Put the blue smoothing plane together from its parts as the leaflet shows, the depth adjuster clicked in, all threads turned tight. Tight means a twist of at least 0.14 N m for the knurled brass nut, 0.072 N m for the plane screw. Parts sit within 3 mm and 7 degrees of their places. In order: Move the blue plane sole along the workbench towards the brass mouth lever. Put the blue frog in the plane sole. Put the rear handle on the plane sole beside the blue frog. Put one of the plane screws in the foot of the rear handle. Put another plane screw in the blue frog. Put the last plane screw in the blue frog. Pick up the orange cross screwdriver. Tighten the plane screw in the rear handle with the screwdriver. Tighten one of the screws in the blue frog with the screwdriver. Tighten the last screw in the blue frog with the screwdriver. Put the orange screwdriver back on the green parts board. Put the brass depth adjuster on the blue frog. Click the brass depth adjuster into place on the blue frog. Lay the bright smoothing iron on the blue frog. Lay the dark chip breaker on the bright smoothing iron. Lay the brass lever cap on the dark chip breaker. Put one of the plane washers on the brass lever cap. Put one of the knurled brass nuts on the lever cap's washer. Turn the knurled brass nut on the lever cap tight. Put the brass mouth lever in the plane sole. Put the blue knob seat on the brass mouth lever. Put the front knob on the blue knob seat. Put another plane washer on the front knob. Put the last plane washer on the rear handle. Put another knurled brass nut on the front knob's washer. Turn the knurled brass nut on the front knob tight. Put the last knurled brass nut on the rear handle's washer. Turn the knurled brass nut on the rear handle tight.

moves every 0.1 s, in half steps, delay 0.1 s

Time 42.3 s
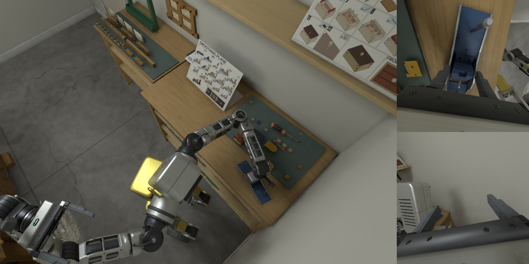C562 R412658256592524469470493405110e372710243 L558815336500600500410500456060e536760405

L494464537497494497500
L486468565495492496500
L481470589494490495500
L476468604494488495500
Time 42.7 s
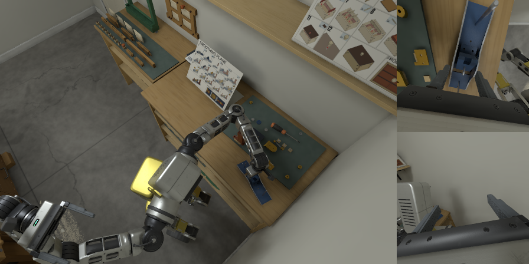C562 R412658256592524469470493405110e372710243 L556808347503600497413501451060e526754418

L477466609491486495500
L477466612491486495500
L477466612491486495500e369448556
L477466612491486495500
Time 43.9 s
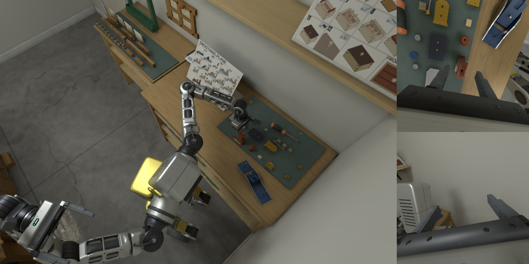C562 R412658256592524469470493405110e372710243 L545794401514598484426500433060e471735437

hold
hold
hold
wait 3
L500506500
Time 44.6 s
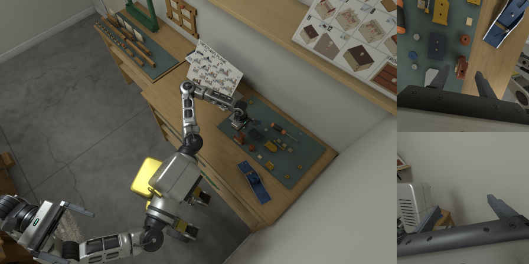C562 R412658256592524469470493405110e372710243 L545795401514598484426500433060e471735437

L500514500
L500526500
L501538498
L500546500500498500500
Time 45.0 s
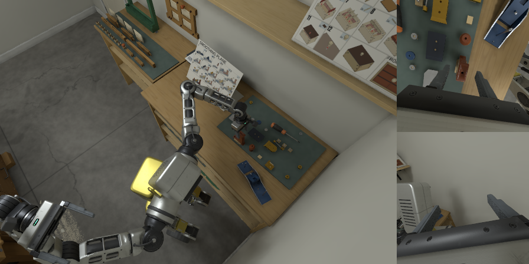C562 R412658256592524469470493405110e372710243 L545800401514598484426500433060e472735437

L500550500
L500546500
L500542500
L500530500
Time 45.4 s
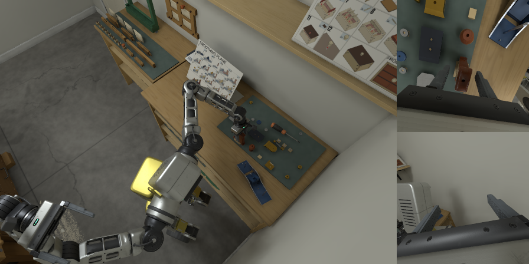C562 R412658256592524469470493405110e372710243 L545811401514598484427499432060e474735437

L500518500e500508503
L500508500
hold
hold
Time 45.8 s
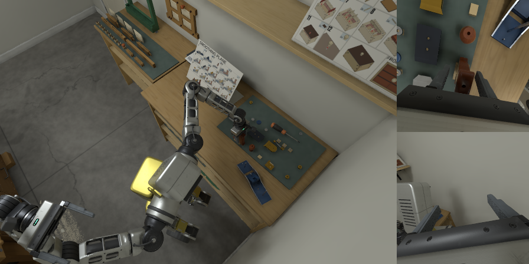C562 R412658256592524469470493405110e372710243 L545813401514598484427500432060e475736437

hold
L500500500500500500460
L500500500500500500460
L500500500500500500460
L500500500500500500488
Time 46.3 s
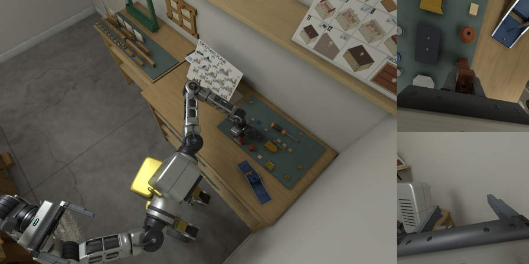C562 R412658256592524469470493405110e372710243 L545813401514598485427500432024e475736437

hold
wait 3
L500482500
L500462500
L500430500
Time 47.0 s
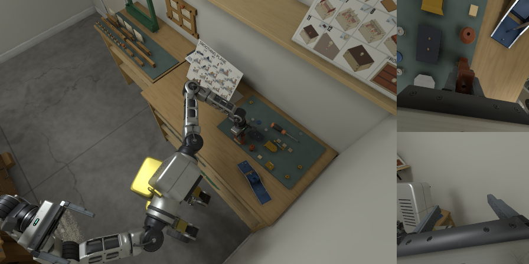C562 R412658256592524469470493405110e372710243 L545809401514598485427500432024e474735437

L501400498
L502384494e486502501
L503388484500502500500e503510503
L510412458500504500500e536506502
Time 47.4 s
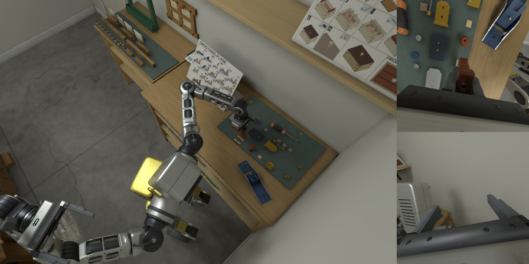C562 R412658256592524469470493405110e372710243 L545786399514598485426500432024e471735437

L516442427500506500500e565508501
L523472398502510501500e598518497
L527492380500512500500
L529500372500512500500
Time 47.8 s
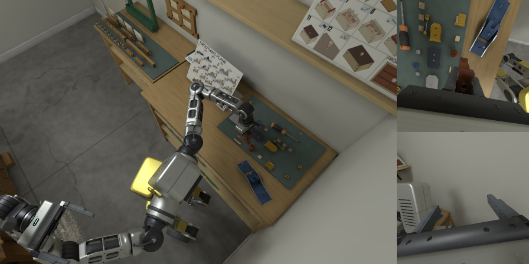C562 R412658256592524469470493405110e372710243 L550778379513598485422501437024e491739436

L529500369499512502500
L529500369497512500500
L528500370498512499500
L528498370501514498500e622532402
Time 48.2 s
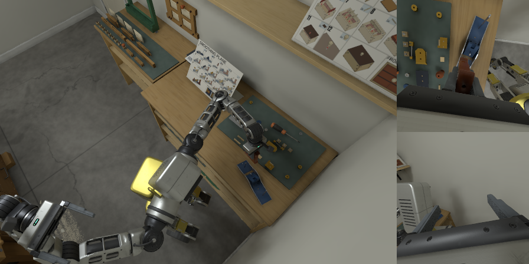C562 R412658256592524469470493405110e372710243 L556778351511598483417500445024e522749422

L528498370500514500500
L527498375498512499500
L524502383498512499500
L519504408498510499500
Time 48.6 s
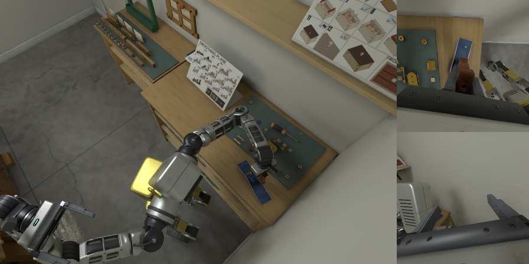C562 R412658256592524469470493405110e372710243 L562778324509598482412500453024e542753398

L514508435498506499500
L508516467
L504520490
L500514500
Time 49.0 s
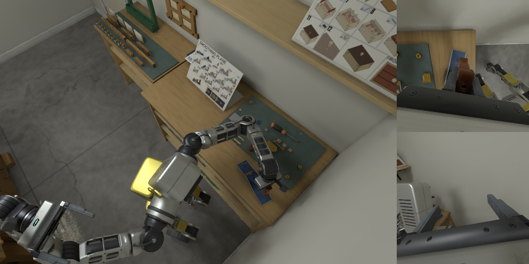C562 R412658256592524469470493405110e372710243 L564781315509598482411500455024e545754391

hold
hold
L500500500
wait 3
L507500501
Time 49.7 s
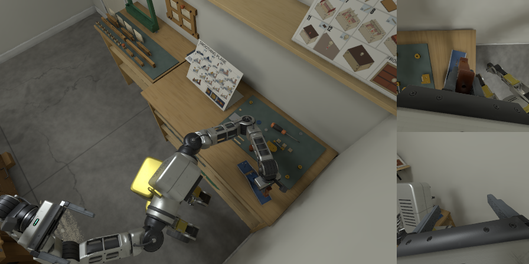C562 R412658256592524469470493405110e372710243 L564782315509598482411500455024e545754391

L514500502
L520500504
L521502503
L517502502
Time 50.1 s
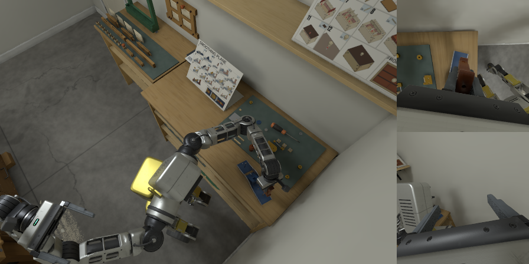C562 R412658256592524469470493405110e372710243 L568782316509598482411500455024e545754391

L507504501
L500508500
L500514500
L500516500
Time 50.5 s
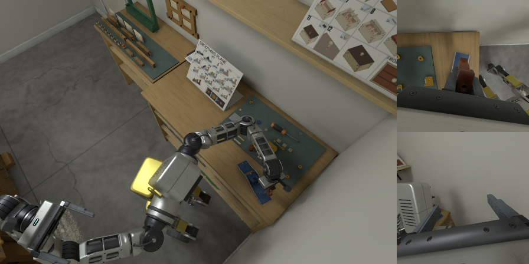C562 R412658256592524469470493405110e372710243 L569784316509598481411500455024e545755391

L500514500
L500510500
L500506500
hold
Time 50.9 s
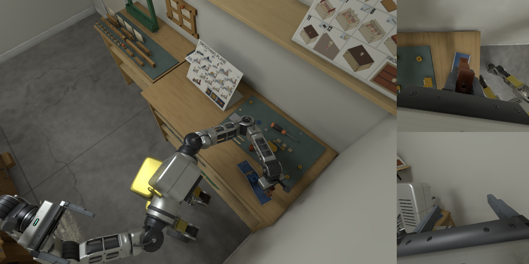C562 R412658256592524469470493405110e372710243 L569786316510598481411500455024e545756391

hold
hold
L500502503
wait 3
L500500497
hold
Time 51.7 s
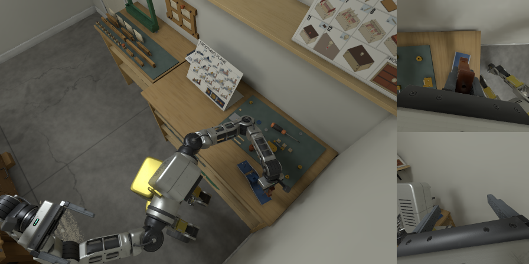C562 R412658256592524469470493405110e372710243 L569787316509598482411500455024e544756392

L500500500
hold
hold
L500508500
L500522500
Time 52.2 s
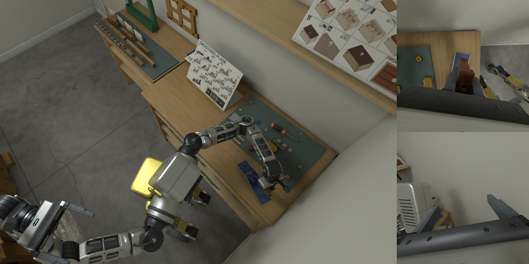C562 R412658256592524469470493405110e372710243 L569787316509598481411500455024e544757392

L500542500
L500560500
L500572500
L500574500
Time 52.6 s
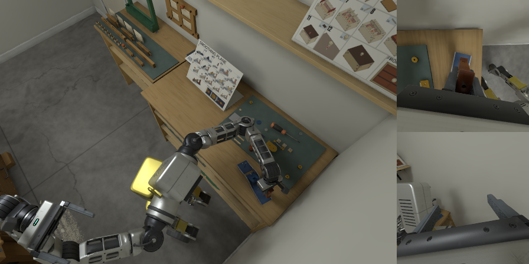C562 R412658256592524469470493405110e372710243 L569798316509598482411500455024e543761393

L500568500
L500556500
L500538500
L500524500
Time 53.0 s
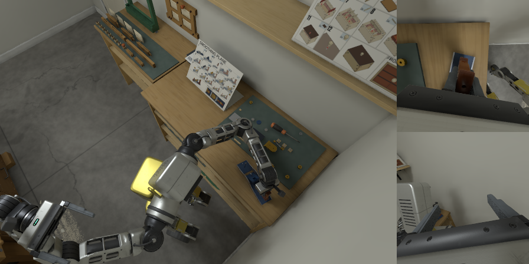C562 R412658256592524469470493405110e372710243 L569812316509598482411500455024e541766394

L500514500
L500508500
hold
hold
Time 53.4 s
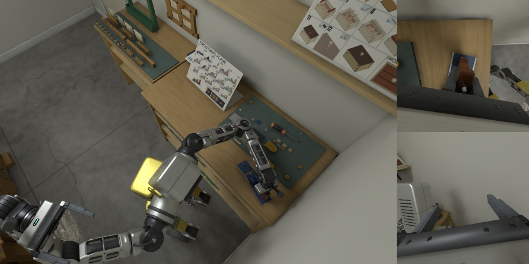C562 R412658256592524469470493405110e372710243 L569814316509598481411500455024e541767394

L500500500500500500512
hold
hold
hold
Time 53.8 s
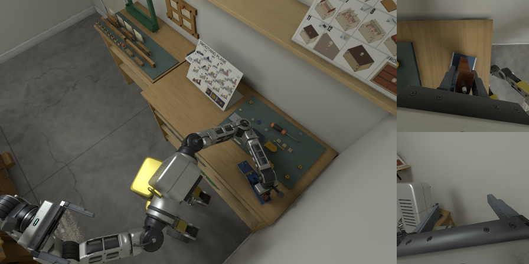C562 R412658256592524469470493405110e372710243 L569814316509598481411500455036e541767394

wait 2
L500494500
L500484500
L500466500
L500444500
L500426500
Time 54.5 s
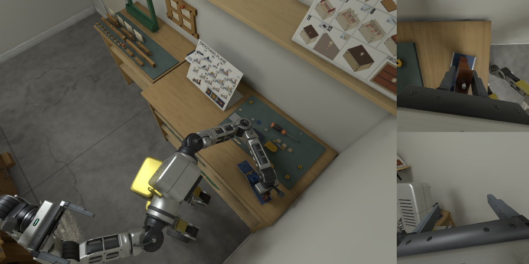C562 R412658256592524469470493405110e372710243 L569809316509598481411500455036e542764394

L500418503
L509424514500498500500
L525440532500494500500
L541462557502490501500
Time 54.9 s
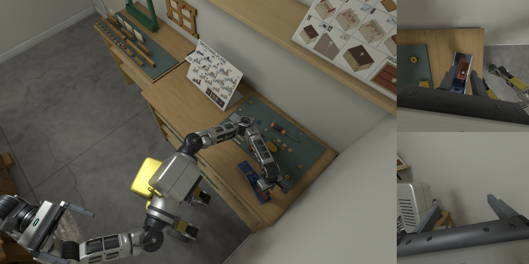C562 R412658256592524469470493405110e372710243 L570792318510598481411500454036e543758395

L558482580502484501500
L569494594500482500500
L574500601500482500500
L574500601500480500500
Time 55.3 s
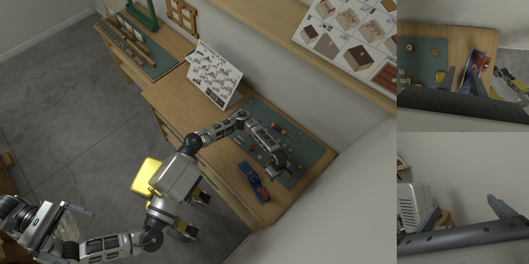C562 R412658256592524469470493405110e372710243 L583788336512598483417500444036e538756404

L575500600500480500500
L575500602501480498500
L575500602501480498500
L574500601501480498500
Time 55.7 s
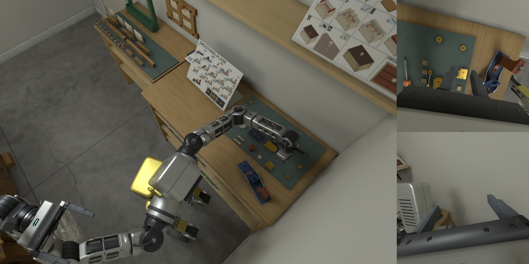C562 R412658256592524469470493405110e372710243 L600788358514598485426500432036e536754407

L574500598500480500500
L567510587501482498500
L555526571501486498500
L537546548500490497500
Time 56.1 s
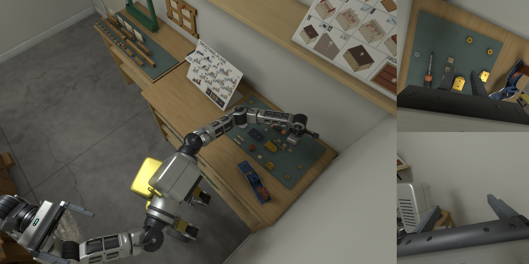C562 R412658256592524469470493405110e372710243 L614790379515598487437499423036e539753403

L520566523
L508578507
L503578500
L500564500
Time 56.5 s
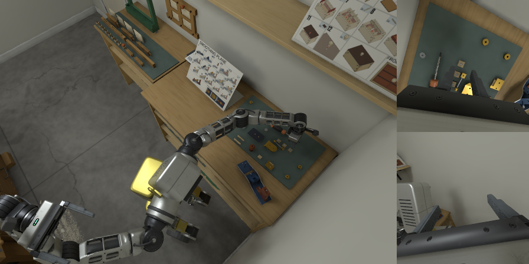C562 R412658256592524469470493405110e372710243 L618805384516598487439500421036e538758403

L500542500
L500522500
hold
L500502500
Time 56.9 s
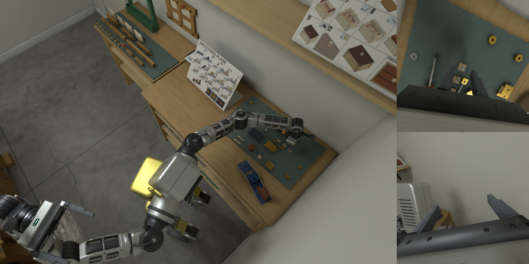C562 R412658256592524469470493405110e372710243 L618813384517598487439500421036e538760403

L500500500
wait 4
L500508500500500500494
L500520500
L501534498
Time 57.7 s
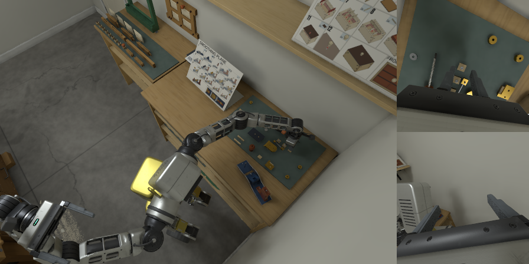C562 R412658256592524469470493405110e372710243 L618814384517598487439500421030e538761402

L501544498
L501538498
L503524500
L500512500
